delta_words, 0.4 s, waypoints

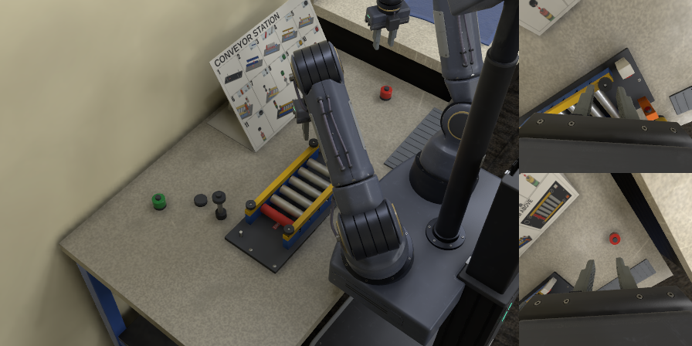R 311 1231 1480, 0 100 0, 96 0 28, 34. L 106 1329 1228, 0 100 0, 98 0 22, 36. Base. Camera 1447, -3 77 64, 100 3 0

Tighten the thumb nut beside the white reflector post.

R right 0 L down 33 B500500500
